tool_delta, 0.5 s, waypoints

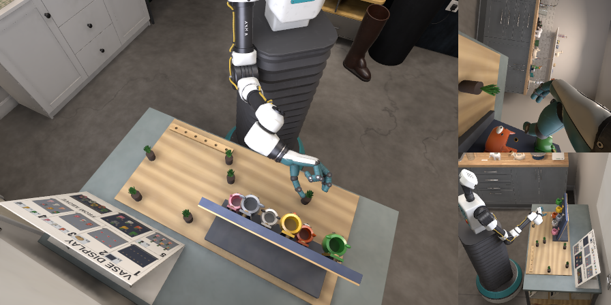R 243 736 299, 30 47 -83, 95 -21 22, 51, tips 15 14 124, 24 80 125, 7 80 125, -10 40 66, -21 39 60. Base. Camera 914, -1 86 50, 100 1 0

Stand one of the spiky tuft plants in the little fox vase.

R604497474485496467501t500500500i500500500m500500500r500500500l500500500 B500500500
